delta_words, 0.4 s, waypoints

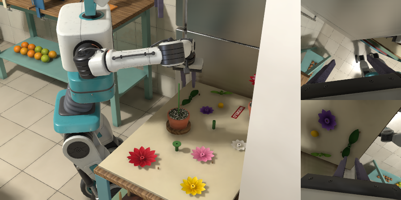R 150 998 1573, 9 94 33, -97 0 25, 32. L 19 735 1834, 0 100 0, 12 0 -99, 128. Base. Camera 1890, -2 57 82, 100 3 0

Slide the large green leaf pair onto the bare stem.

R right 2 down 3 near 30 cw 17 L right 0 B500500500
